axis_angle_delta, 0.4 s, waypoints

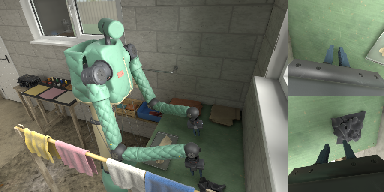R 796 -323 938, 24 0 -97, 97 0 24, 40. L 747 7 961, 24 1 -97, -97 -1 -24, 16. Base. Camera 800 -1069 1974, -35 77 -53, 92 38 -6

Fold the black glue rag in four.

right position: 0.1 0.0 -0.1
left position: 0.1 0.0 -0.1
base: 3.6 0.1 0.1
